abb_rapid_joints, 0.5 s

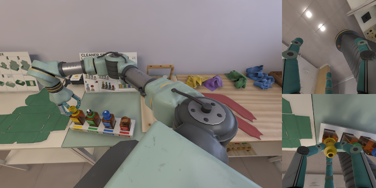R joints 81 21 -82 76 -135 112 6, 577 -104 167, -1 1 -100, -98 -20 1, 29, tips 0 -20 146, 22 13 146, -19 12 146. L joints 138 85 -112 124 -126 141 -73, 304 430 348, 0 0 -100, 50 -87 0, 142, tips 0 82 147, 71 -41 147, -71 -41 147. Torso joints 425. Base. Head -52 47. Camera 74 -60 660, 41 -54 -74, -79 -61 0
T_ROB_R: MoveAbsJ [81.1,20.6,-82.4,75.5,-134.8,112.0,6.1], vmax, fine, tool0;
T_ROB_R: g_MoveTo 28.9;
T_ROB_R: Set_thumb [0.0,-19.9,146.3];
T_ROB_R: Set_index [21.7,12.6,146.0];
T_ROB_R: Set_middle [-18.9,12.0,146.0];
T_ROB_L: MoveAbsJ [138.3,85.2,-111.8,124.2,-126.0,140.9,-73.2], vmax, fine, tool0;
T_ROB_L: g_MoveTo 142.1;
T_ROB_L: Set_thumb [0.0,82.0,146.6];
T_ROB_L: Set_index [71.1,-41.0,146.5];
T_ROB_L: Set_middle [-71.1,-41.0,146.5];
Set_torso [425.0];
Set_base [0.0,0.0,0.0];
Set_head [-52.1,47.3];

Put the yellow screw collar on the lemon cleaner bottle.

T_ROB_R: MoveAbsJ [75.3,20.1,-72.2,77.1,-147.7,120.9,75.0], vmax, fine, tool0;
T_ROB_R: g_MoveTo 13.9;
T_ROB_R: Set_thumb [0.0,-12.0,143.3];
T_ROB_R: Set_index [4.3,6.6,138.9];
T_ROB_R: Set_middle [-2.5,5.7,138.7];
T_ROB_L: MoveAbsJ [138.4,85.2,-111.8,124.1,-126.1,141.2,-73.4], vmax, fine, tool0;
Set_torso [424.1];
Set_head [-51.9,47.3];
